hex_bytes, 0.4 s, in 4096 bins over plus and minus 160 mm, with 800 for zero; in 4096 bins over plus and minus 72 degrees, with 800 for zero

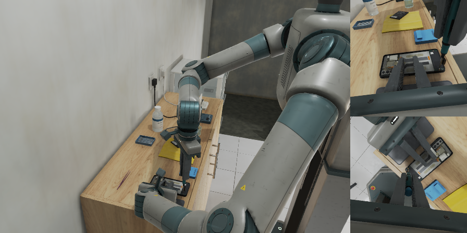R 54 622 715, -1 100 0, -36 -1 93, 14. L -7 707 750, 22 49 84, 97 0 -26, 22. Base. Camera 726, 2 47 88, 100 -3 0

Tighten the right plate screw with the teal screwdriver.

8088067FD8068002EDFF4800800800800800800D38800800800
